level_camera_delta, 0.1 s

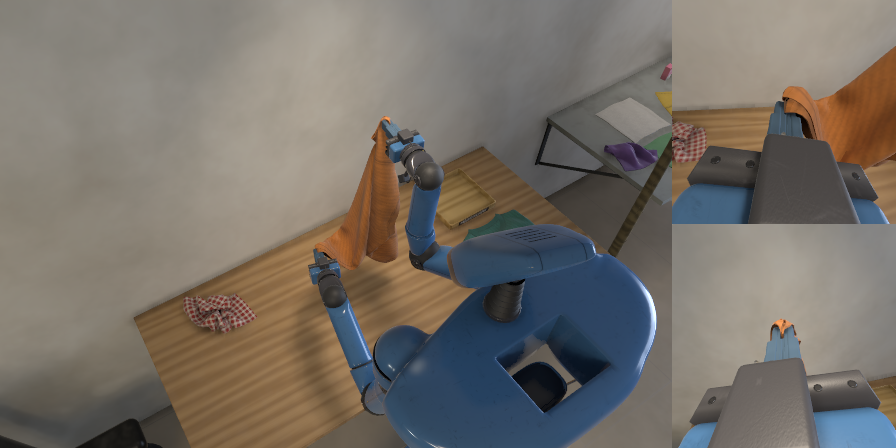R 111 1059 1242, -43 -1 90, 90 0 43, 3. L -110 1529 1148, -26 24 93, 96 1 27, 2. Base. Camera 2741, -2 77 64, 100 3 0

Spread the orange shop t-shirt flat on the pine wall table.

R506524505499498499498 L491477490503496501498 B500500500
